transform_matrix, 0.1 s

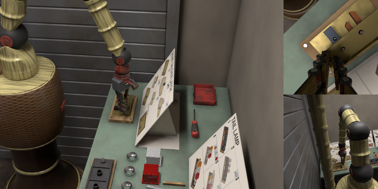R 503 -38 62, 0 0 -100, 66 75 0, 8. Base. Camera 646 -1299 1078, -4 80 -59, 100 5 0
matrix: -0.754 0.657 0.004 0.503 0.657 0.754 -0.003 -0.038 -0.005 0.001 -1.000 0.062; gripper: 0.008
base: 0.000 0.000 0.000

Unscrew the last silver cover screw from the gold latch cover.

matrix: -0.858 0.513 0.002 0.502 0.513 0.858 -0.003 -0.038 -0.003 -0.001 -1.000 0.065; gripper: 0.015
